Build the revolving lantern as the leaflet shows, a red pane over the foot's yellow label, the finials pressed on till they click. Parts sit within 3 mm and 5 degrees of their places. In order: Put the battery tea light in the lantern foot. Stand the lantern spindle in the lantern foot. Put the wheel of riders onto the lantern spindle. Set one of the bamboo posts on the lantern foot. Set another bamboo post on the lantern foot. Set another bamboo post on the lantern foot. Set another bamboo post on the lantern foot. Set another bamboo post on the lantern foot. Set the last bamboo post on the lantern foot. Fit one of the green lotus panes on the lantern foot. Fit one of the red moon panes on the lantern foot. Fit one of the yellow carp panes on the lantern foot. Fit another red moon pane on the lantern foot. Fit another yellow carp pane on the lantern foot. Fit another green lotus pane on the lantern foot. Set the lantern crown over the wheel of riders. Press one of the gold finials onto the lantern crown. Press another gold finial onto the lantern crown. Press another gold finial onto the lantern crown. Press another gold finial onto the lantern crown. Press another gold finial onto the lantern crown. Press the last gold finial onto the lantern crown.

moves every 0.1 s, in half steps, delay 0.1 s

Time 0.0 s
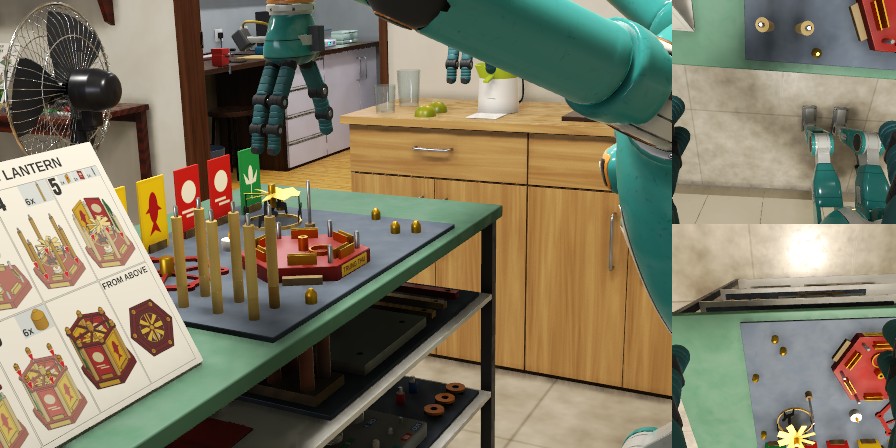C515 R554538621499600499452499412126t500425646i512574647m488574647e612493667 L486547537500600500547500588126t500575645i512426647m488426647e518501471

hold
B503499504
B511498515
B521497530
B531495544
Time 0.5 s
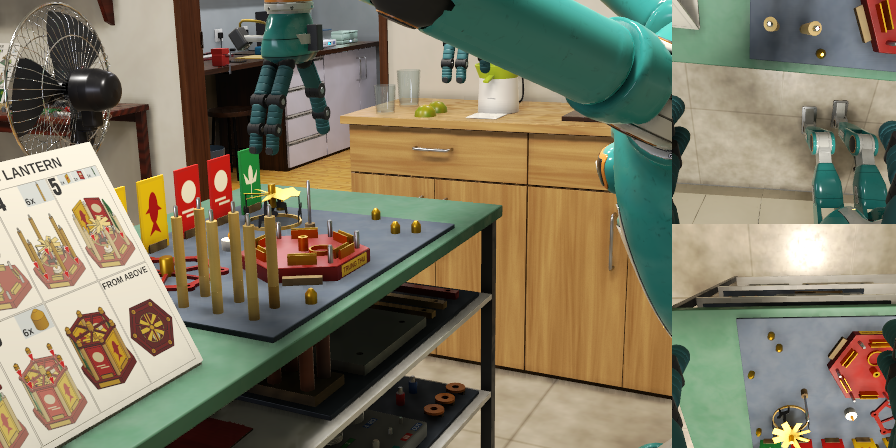C515 R551537620499600500455499411126t500425646i512574647m488574647e608493668 L484546534500600501545500589126t500575645i512426647m488426647e518501470

B540494556
B545494564
B549494570
B551494571
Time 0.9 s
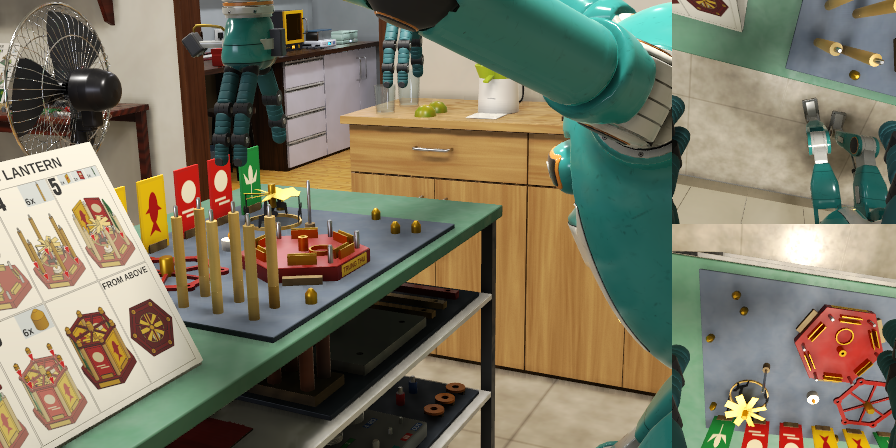C515 R523538615499600499471499404126t500425646i512574647m488574647e575493672 L473547519500600500528500596126t500575645i512426647m488426647e517501462

B550494570
B547494566
B541494558
B533495548
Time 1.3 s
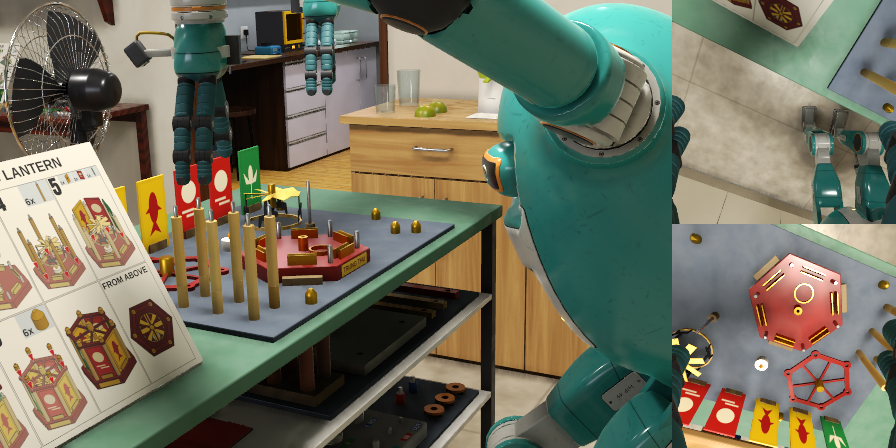C515 R491538602500600499492499400126t500425646i512574647m488574647e530493668 L462547498500600501508499600126t500575645i512426647m488426647e519501452

B524496536
B515498522
hold
hold
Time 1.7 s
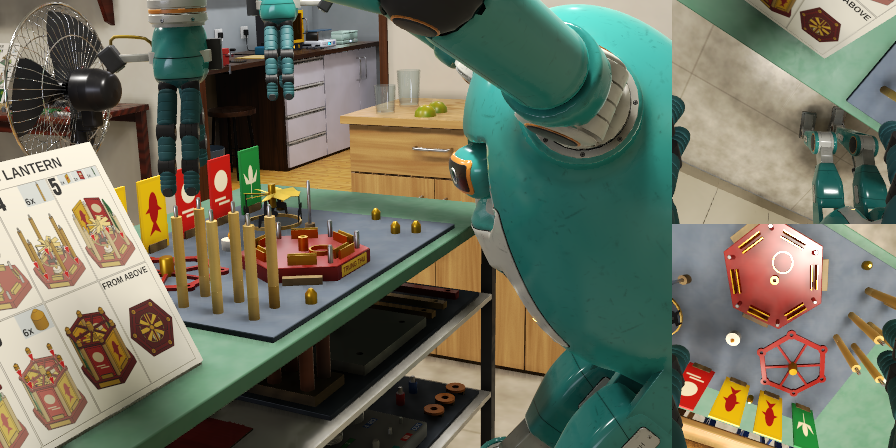C515 R478538594500600499501499400126t500425646i512574647m488574647e507493663 L459547488500600501498499600126t500575645i512426647m488426647e520501446

hold
hold
hold
hold
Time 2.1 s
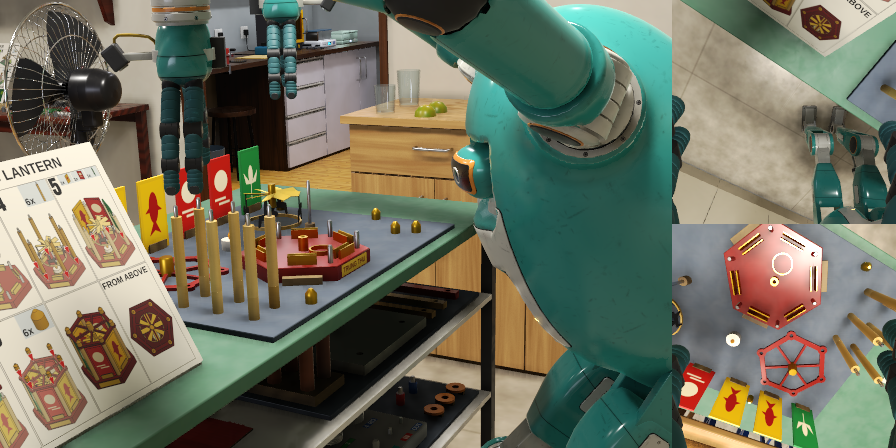C515 R479538595500600499501499400126t500425646i512574647m488574647e507493663 L460547488500600500498500600126t500575645i512426647m488426647e520501446

hold
R493514509t500501500i500499500m500499500 L511500497500494500500
R484532518500502500500t500510500i500490500m500490500 L523500494500486500500
R475552528500504500500t500512500i500488500m500488500 L534502489500476500500
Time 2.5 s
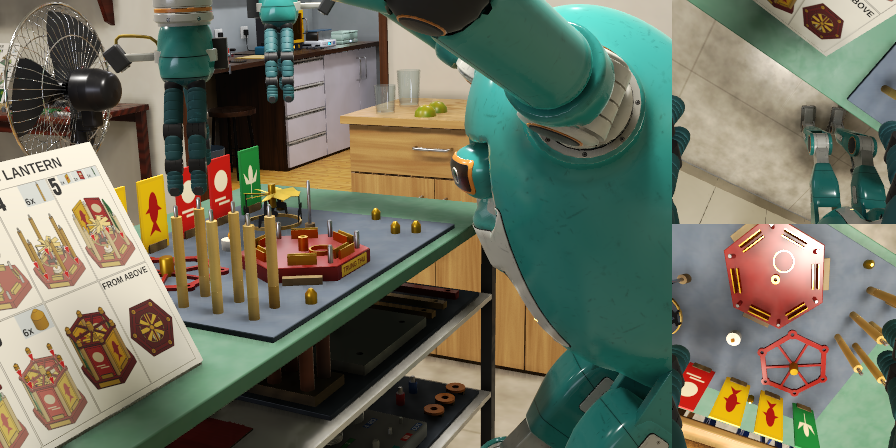C515 R478540596500600499501499400126t500426646i512573647m488573647e507493663 L462547488500600500495500600126t500575645i512426647m488426647e521501446

R467568536500506500500t500511500i500489500m500489500 L546502486500470500500
R461576541498506499500t500508499i500490499m500490499 L553502482500466500500
R461578543500506500500t500506500i500489500m500489500e501534525 L553502482500464500500
R461580543500506500500t500506500i500489500m500489500e502530521 L553502482500464500500
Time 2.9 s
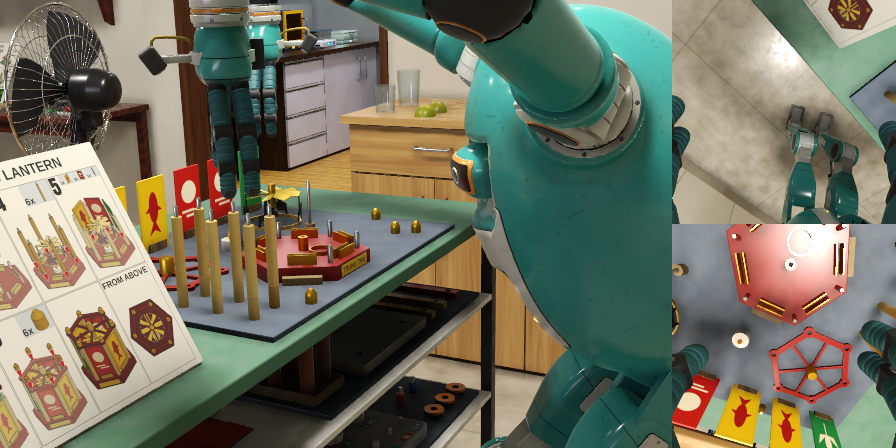C515 R471555604500600499496499400101t500440646i512558647m488558647e506501669 L472547484500600500472500596126t500575645i512426647m488426647e529502440

R459582542500506500500t500506500i500488500m500488500 L555502482500464500500
R458582544499506502500t500507500i500489500m500489500 L555500482501464498500
R458580544499506502500t500508500i500489500m500489500 L555500482501466498500
R460582545500506500500t500508500i500495500m500495500 L555500482500466500500
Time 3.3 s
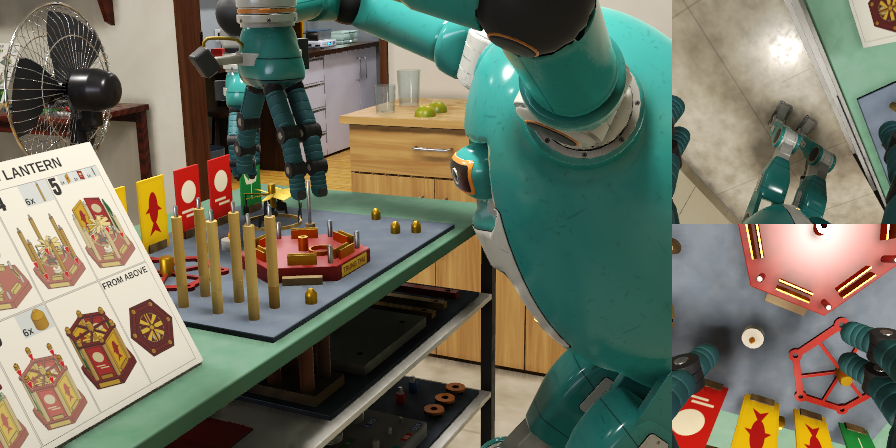C515 R462573614500600499492499400081t500447646i512544647m488544647e506509673 L484548481500600500447499585126t500575645i512426647m488426647e539505435

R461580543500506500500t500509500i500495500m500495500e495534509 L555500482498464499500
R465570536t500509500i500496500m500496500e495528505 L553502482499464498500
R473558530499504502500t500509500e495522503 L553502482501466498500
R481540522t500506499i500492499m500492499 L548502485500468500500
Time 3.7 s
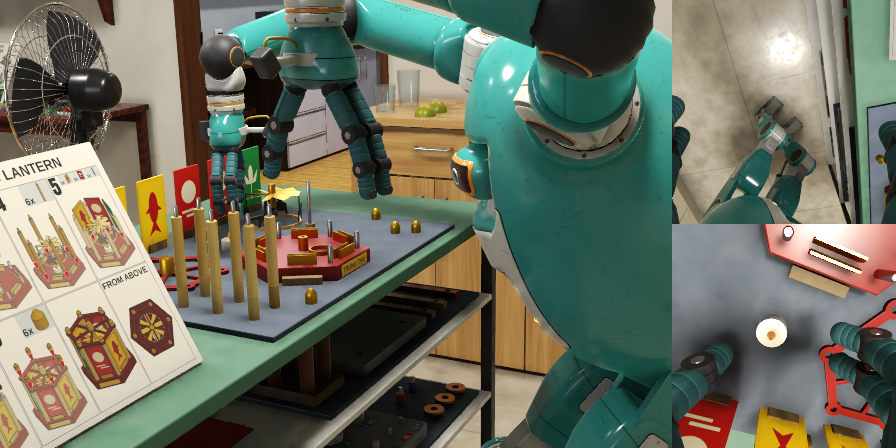C515 R454589622500600499488499401064t500457646i512538647m488538647e505516675 L496548477500600500426500567126t500575645i512426647m488426647e549509430

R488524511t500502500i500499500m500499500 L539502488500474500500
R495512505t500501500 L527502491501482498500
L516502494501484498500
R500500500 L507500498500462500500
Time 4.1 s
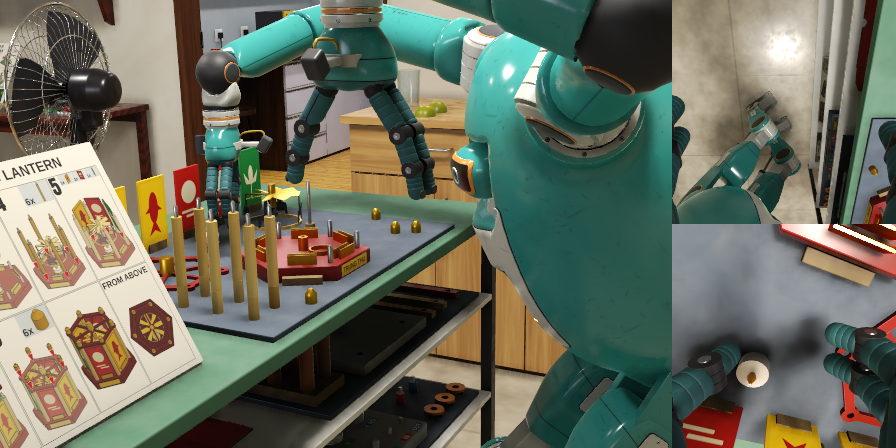C515 R451594625500600498487498401058t500461646i512536647m488536647e504519675 L504548474500600500415500553126t500575645i512426647m488426647e557512428

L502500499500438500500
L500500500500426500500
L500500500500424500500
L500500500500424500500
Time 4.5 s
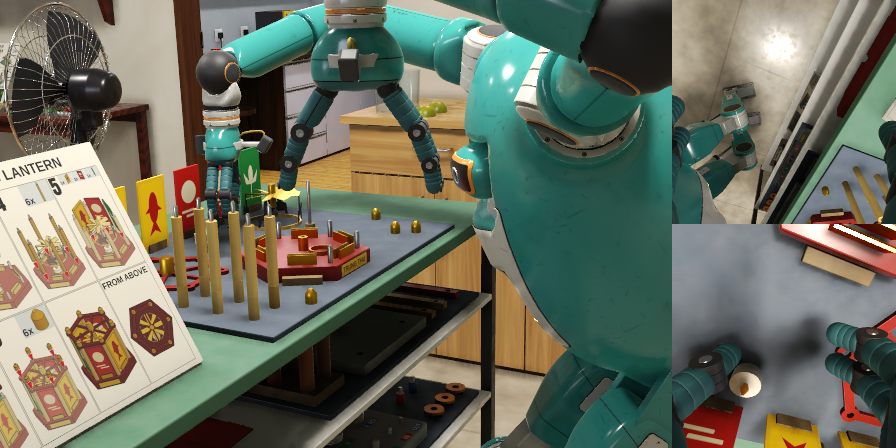C515 R451594625500600499487498401058t500462646i512536647m488536647e504519675 L504548474500600500400500509126t500575645i512426647m488426647e558513428

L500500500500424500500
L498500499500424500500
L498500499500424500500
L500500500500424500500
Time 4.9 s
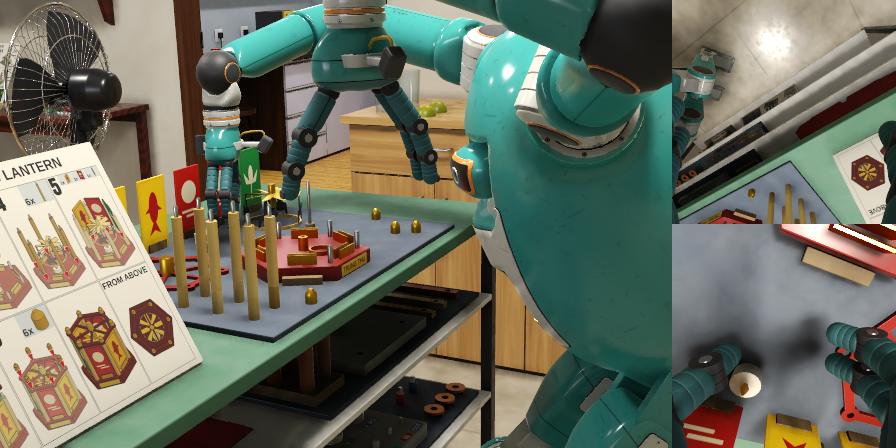C515 R451594625500600499487498401058t500462646i512536647m488536647e504519676 L504548474500600500412500453126t500575645i512426647m488426647e558512428

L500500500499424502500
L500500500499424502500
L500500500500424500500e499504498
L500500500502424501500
